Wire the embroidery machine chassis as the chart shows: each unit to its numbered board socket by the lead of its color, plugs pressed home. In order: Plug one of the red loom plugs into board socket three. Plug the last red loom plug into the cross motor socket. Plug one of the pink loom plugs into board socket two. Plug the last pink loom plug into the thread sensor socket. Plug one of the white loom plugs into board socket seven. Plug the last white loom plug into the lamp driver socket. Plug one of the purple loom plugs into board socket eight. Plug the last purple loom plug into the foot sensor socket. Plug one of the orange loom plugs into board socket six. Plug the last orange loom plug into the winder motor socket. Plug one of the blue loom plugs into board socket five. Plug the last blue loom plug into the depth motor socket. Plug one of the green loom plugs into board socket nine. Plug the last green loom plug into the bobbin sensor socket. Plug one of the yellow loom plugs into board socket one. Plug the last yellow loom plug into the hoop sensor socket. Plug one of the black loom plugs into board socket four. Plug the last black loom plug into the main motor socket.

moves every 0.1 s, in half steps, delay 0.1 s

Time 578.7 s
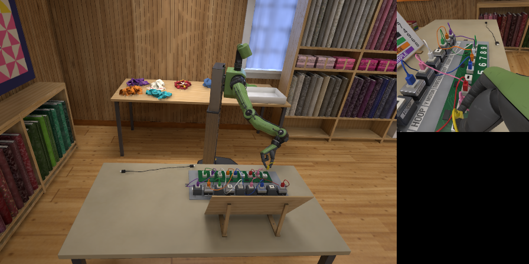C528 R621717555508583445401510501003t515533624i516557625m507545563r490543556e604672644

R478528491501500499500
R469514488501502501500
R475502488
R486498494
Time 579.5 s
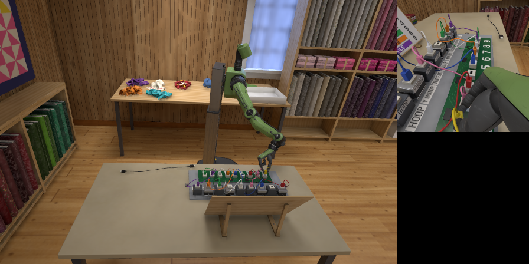C528 R617723552510583445401512501003t515533624i516557625m507545563r490543556e605671644

hold
hold
hold
hold
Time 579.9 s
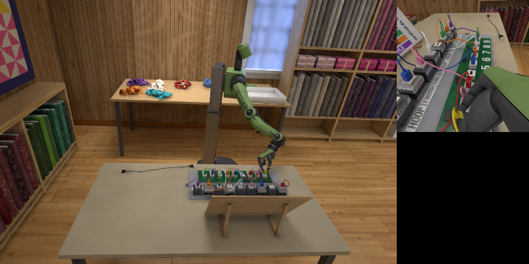C528 R617723552510583445401512501003t515533624i516557625m507545563r490543556e605671644

hold
hold
hold
hold
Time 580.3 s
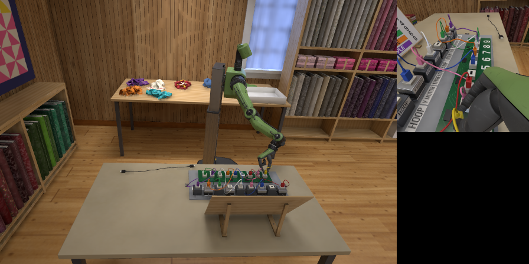C528 R617723552510583445401512501003t515533624i516557625m507545563r490543556e605671644

hold
hold
hold
hold
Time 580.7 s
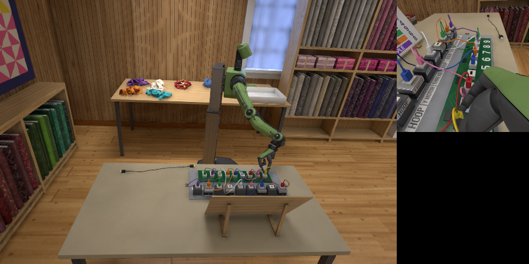C528 R617723552510583445401512501003t515533624i516557625m507545563r490543556e605671644

hold
hold
hold
hold
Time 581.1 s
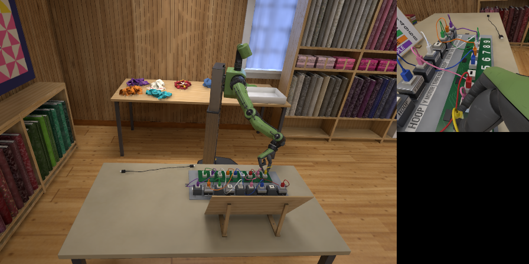C528 R617723552510583445401512501003t515533624i516557625m507545563r490543556e605671644

hold
hold
hold
hold
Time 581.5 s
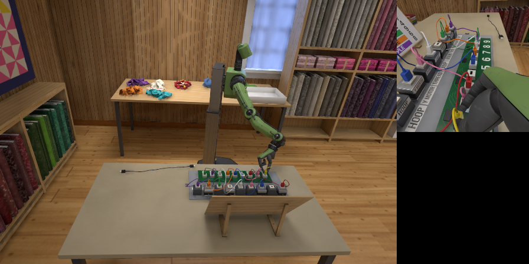C528 R617723552510583445401512501003t515533624i516557625m507545563r490543556e605671644

R501504501t502515495i503484494
R504508502501498499500t502518494i503482493
R501510501
R501508501i502482492
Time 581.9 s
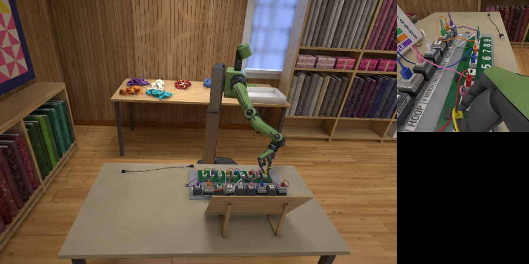C528 R617724552510583445401513500003t514533624i517556625m507545563r490543556e605671644

R501508504
R503508506
R505506506501502501500
R507506507
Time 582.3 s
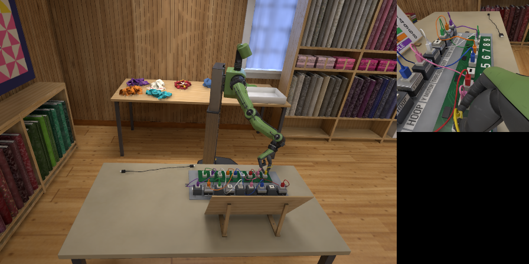C528 R617724553510583445401513501003t514533624i518556625m507545563r490543556e605671644

R507506507
R504506507501500501500
hold
R499504501501500501500
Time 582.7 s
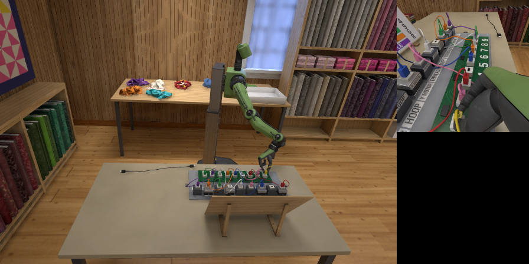C528 R618725554509583445401512502003t514533624i518556625m507545563r490543556e605672644

R499506499
R499506496500498500500
R499508496500496500500
R499512496500496500500
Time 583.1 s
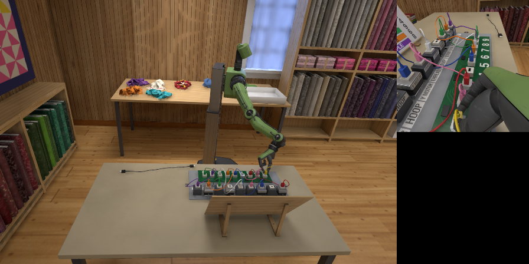C528 R618725553510583445401512501003t514533624i518556625m507545563r490543556e605672644

hold
R500514500501498501500
hold
R500512500501498501500
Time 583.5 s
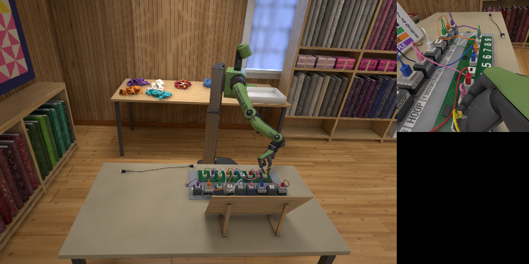C528 R618725553511583445401512499003t515533624i518556625m507545563r490543556e605672644

hold
hold
hold
R497508500503496506500
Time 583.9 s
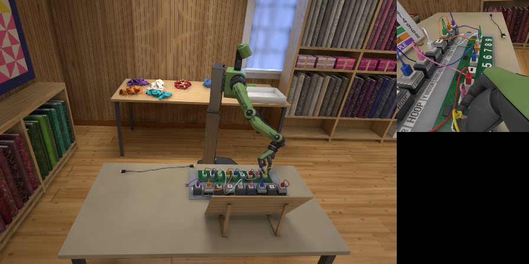C528 R618725553511583445401512498003t515533624i518556625m507545563r490543556e605672644

R497506500505492509500
R497508500504492507500
R497510500501498501500
R499510501497510494500
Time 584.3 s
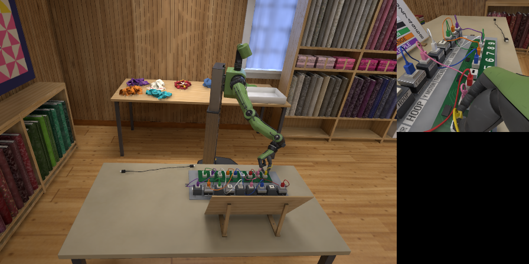C528 R618725553510584447400508494003t515532624i518555625m507545563r490543556e604673644

R499512501495520486500
R499514501496516490500
R499512501500504497500
R499512501504494504500
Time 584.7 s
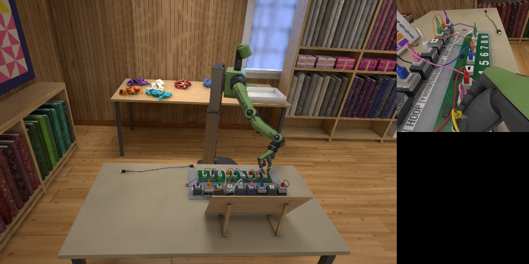C528 R617725553510581443401515503003t515533624i518555625m507545563r490543556e605672644

R500512500505488509500
hold
hold
hold
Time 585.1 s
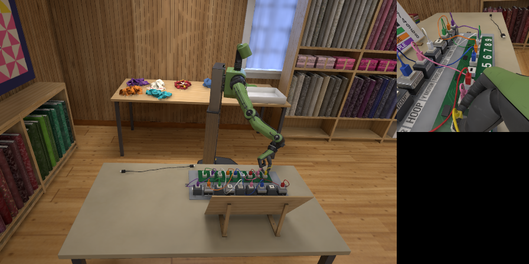C528 R618725553511583445401511498003t515532624i518555625m507545563r490543556e605672644

R497514500501498501500t502523492i502479491
R497516500t503532486i504471484
R497520500501496504500t503533485i504470483
R499524501501496504500i504470483
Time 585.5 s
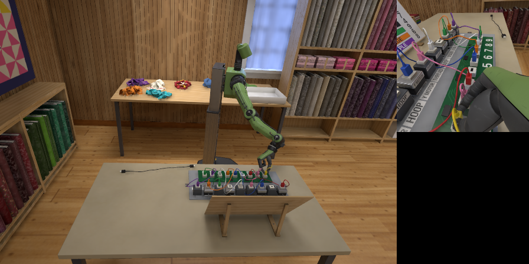C528 R617726553511583445401511497002t515533624i518555625m507545563r490543556e604672644

R499526501501496504500t504533485
R499524499500496503500
R499526499501494501500
R499528499503496503500
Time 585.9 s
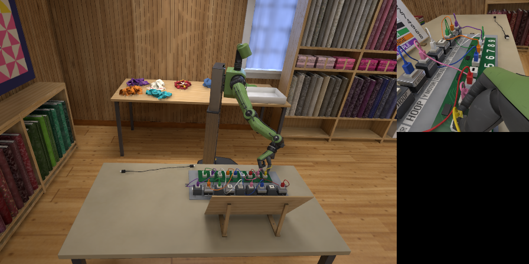C528 R617727553511582444401509494002t516533624i517555625m507545563r490543556e603674645

hold
R499528499503498503500
hold
hold
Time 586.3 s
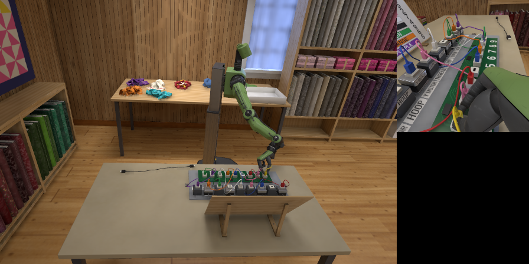C528 R617727553511582444401509492002t516533624i517555625m507545563r490543556e603674645

R499516499504504499500t503530487i505472486m500500501r500499501
R499508501506510497500t501518494i502485494m500498503r500498504
R499508501t500502499i499503499m500500506r500499505
R499508501t500496500i499509500m500499506r500498507
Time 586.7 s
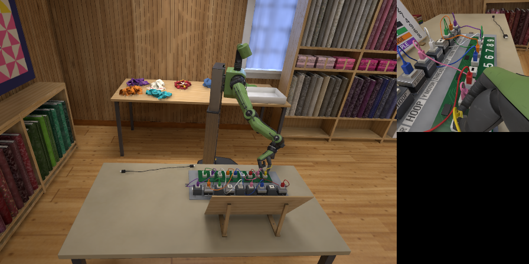C528 R617727553510583445401510496002t515533624i517556625m507544565r490542558e604673645

Rt500495500i498510500m500500505r500498507
R497504500i498509501r500499505
Rm500500502
R498496504500502500500m500500502
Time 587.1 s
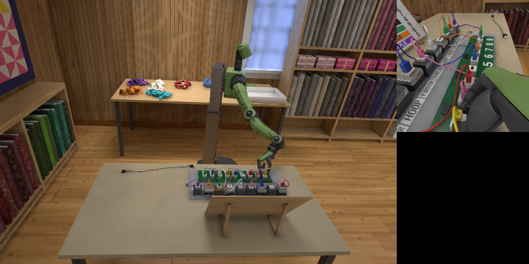C528 R617728553510583445401510497012t515528624i515566625m507544571r490540566e604673645

R494490520508510503500t500500501m500500502
R485480536517518509500t500501500m499500502
R468460541517524515500t500501500i500499500
R459442538511524520500t500498500i500501500m500500501
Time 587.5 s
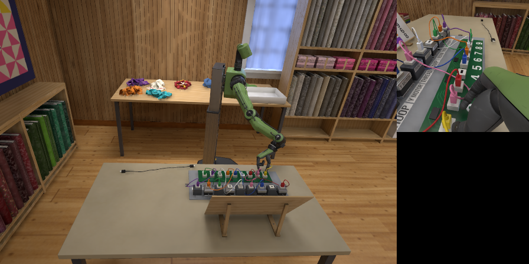C528 R615725558501587451400505507012t515528624i515568625m506543573r490540566e605672644

R479442528492510521500t500497500m500500501
R512456519474488519500
R536478527468474516500
R545494542471466513500i500499500
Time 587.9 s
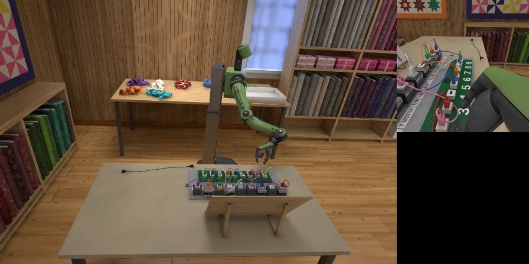C528 R613714563488581443401492508015t515526624i515569626m506543574r490540566e597674644

R549508564476462509500
R544520582480460505500
R535530599486458502500
R525534608493458501500
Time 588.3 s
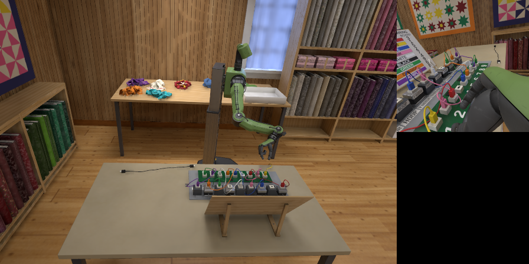C528 R623716578503569428403485482015t515526624i515568626m506543574r490540566e582681646

R514536614500462500500
R504532609504468499500
R496526592506476497500
R494520572506482497500
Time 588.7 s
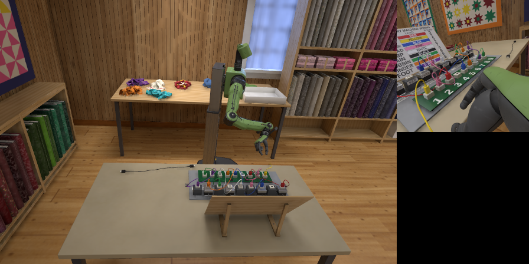C528 R625722602522568430411485457015t515526624i515568626m506543574r490540566e568682648

R499512540504490499500
R501504513503496500500
hold
hold
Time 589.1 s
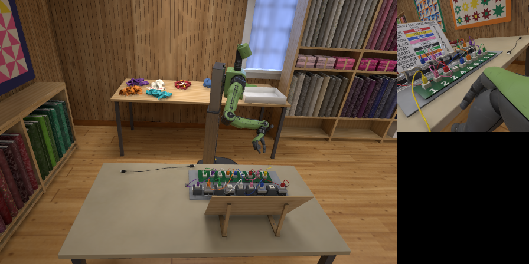C528 R624724609527570434414486451015t515526624i515568626m506543574r490540566e563681649

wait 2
R501502501
R500512500e500512500
R500524500e500524500
R500534500e500536500
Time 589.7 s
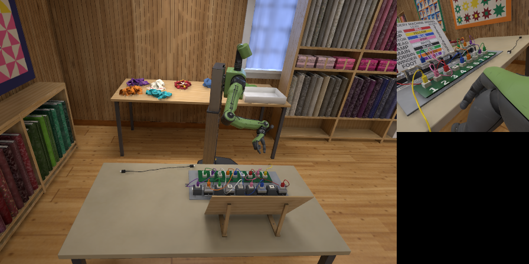C528 R625725609527570434414487451015t515526624i515568626m506543574r490540566e563682649

R503542500e500542500
R501552501e500546503
R501554501e498548504
R501550501e499546501
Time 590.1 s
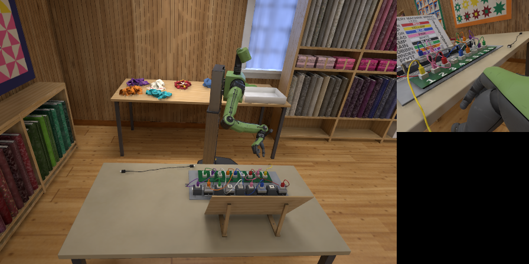C528 R625735609527570434414487451015t515526624i515568626m506543574r490540566e563691649

R501546501e500544500
R501546501e500544500
R501544501e500544500
R501546501e500544500
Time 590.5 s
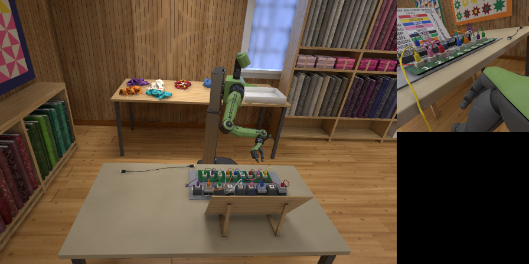C528 R625745609527570434414487451015t515526624i515568626m506543574r490540566e563701650

R501546501e500544500
R501546501e500544500
R501544501e500544500
R501546501e500544500
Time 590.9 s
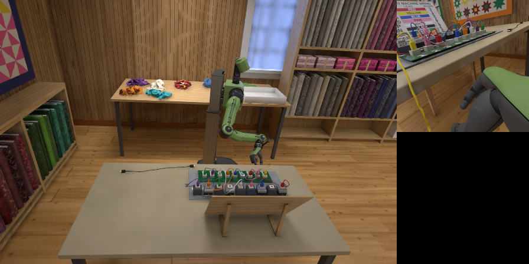C528 R625755609527570434414487451015t515526624i515568626m506543574r490540566e563711649

R501546501e500544500
R500544500e500544500
R501536501e501540499
R501524501e503530497
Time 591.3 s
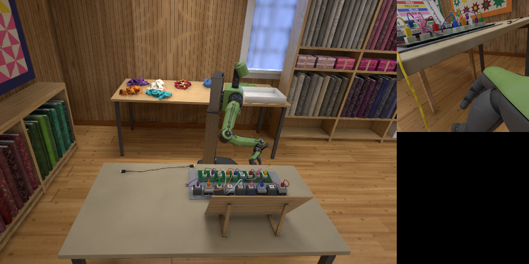C528 R624765609527570434414487451015t515526624i515568626m506543574r490540566e563721649

hold
R500502500
hold
hold
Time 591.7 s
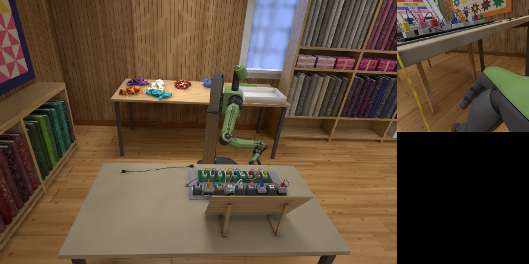C528 R625768609527570434414487451015t515526624i515568626m506543574r490540566e563725649

hold
R520514503506494492500
R538528508509490483500
R532534514512498483500
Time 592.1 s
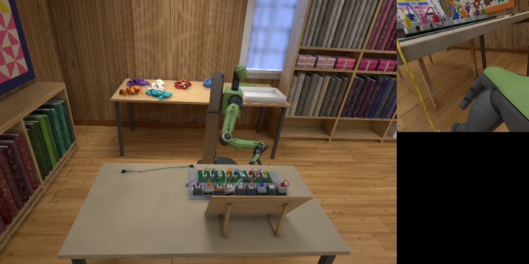C528 R628770610532571437415492448015t515526624i515568626m506543574r490540566e563726650

R518536519513512488500
R502542517514526495500
R491550511517534503500
R494556508517530506500
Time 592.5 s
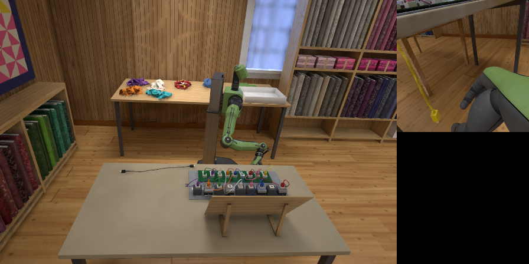C528 R630779613529575440409503459015t515526624i515568626m506543574r490540566e567736655

R501554507515522505500
R501534504510512502500
hold
R500500500
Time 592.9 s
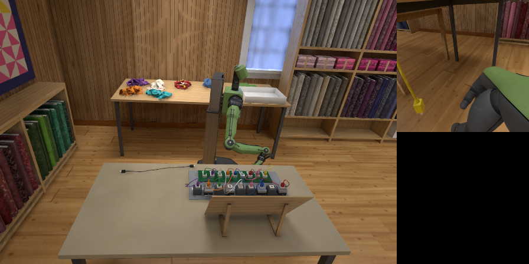C528 R630788614519581444404503473015t515526624i515568626m506543574r490540566e574744662

hold
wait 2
R492494483494484503500
R484490466490466504500
R486490464489458505500
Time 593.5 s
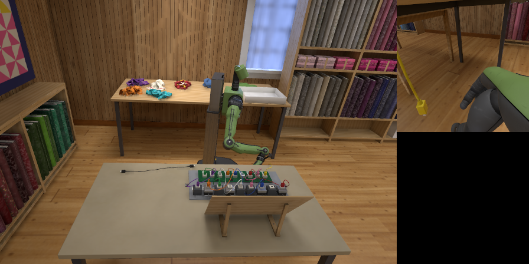C528 R629788611522580444407501464015t515526624i515568626m506543574r490540566e573742660

R497488470491456508500
R514490471494462508500
R522494468497472506500
R516496479499486501500
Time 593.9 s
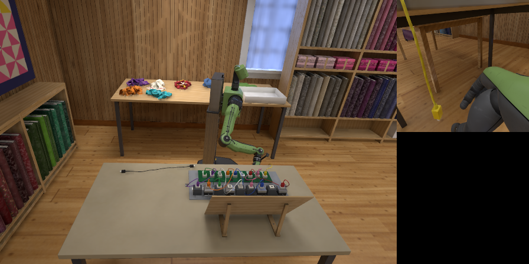C528 R630785604535578449423494437015t515526624i515568626m506543574r490540566e563731653

hold
hold
R499500501
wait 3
R500502500
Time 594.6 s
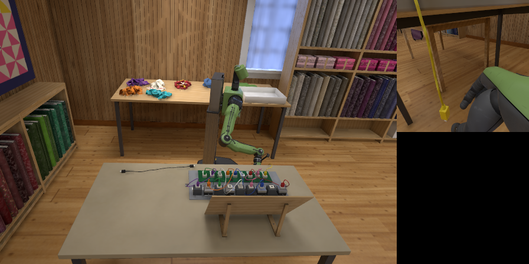C528 R631785603537578449424494436015t515526624i515568626m506543574r490540566e563731653

hold
R500500500
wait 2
R512500486
R521500472
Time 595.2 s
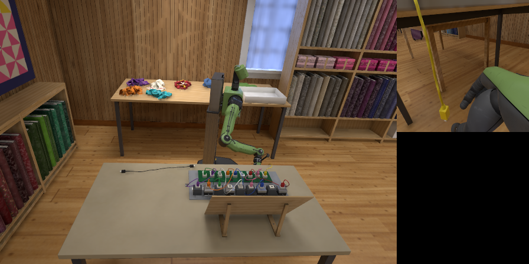C528 R631785603537578449424494436015t515526624i515568626m506543574r490540566e563731653

R522500471500500500500
R518498478
R509498489500500500500
hold
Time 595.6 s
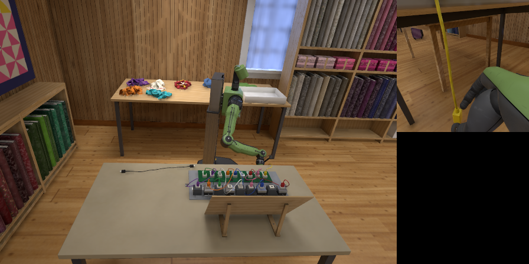C528 R635785597537578450424494436015t515526624i515568626m506543574r490540566e568733653

R500500500
Rt500504500i500495500
Ri500494500
Rt500504500i501494500
Rt500504500i501494500
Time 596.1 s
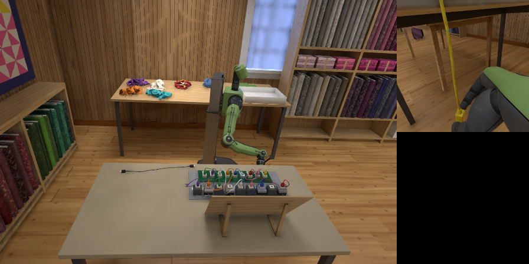C528 R636785597537578450424495436011t515528624i515564626m506543574r490540566e568733653

Rt500504500i501494500
Rt500504500i500494500
Rt500502500i500495500
Rt500504499i500494498m500500499r500500499
